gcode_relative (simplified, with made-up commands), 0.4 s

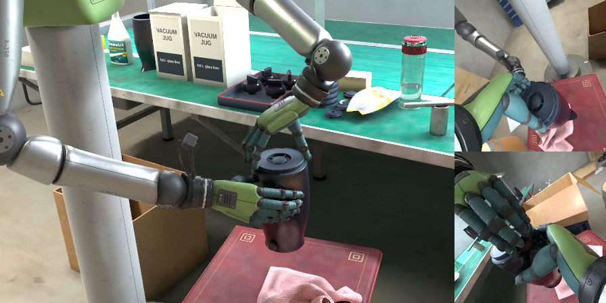R 449 -98 692, 60 75 -27, 78 -62 1, 96, tips 14 -12 122, 21 110 122, 3 109 123, -13 107 122, -28 100 104. L 454 -93 759, 0 0 -100, 98 20 0, 96, tips 17 13 123, 20 -99 125, 4 -98 125, -12 -93 122, -28 -93 107. Camera 567 -1081 1244, -19 89 -42, 98 18 -7

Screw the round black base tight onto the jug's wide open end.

T1 G91 G1 X0.0 Y0.0 Z0.0 A0.0 B0.0 C0.0 S92.2
T2 G91 G1 X1.2 Y-1.0 Z0.4 A-0.5 B0.0 C19.1 S96.0
T2 M100 (thumb) -1.5 3.6 -2.5
T2 M100 (index) 1.1 -6.3 -1.0
T2 M100 (middle) 0.0 -7.6 0.1
T2 M100 (ring) -0.1 -12.5 0.1
T2 M100 (little) -0.2 -10.0 -4.6
